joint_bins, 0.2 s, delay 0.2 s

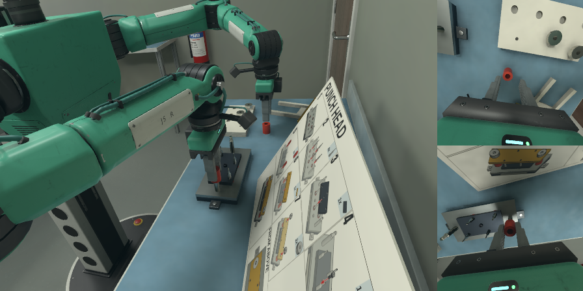R joints 88 38 -91 111 88 -89 -106, 527 -133 79, -1 0 -100, -1 -100 0, 24. L joints 95 38 -101 97 93 -82 -122, 609 182 64, -1 1 -100, 1 100 1, 40. Torso joints 608. Base. Camera 708 -582 454, -29 79 -54, 96 26 -13

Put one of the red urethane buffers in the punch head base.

126 128 127 128 126 129 128 24 128 128 128 128 128 128 128 94 128 128 128 128
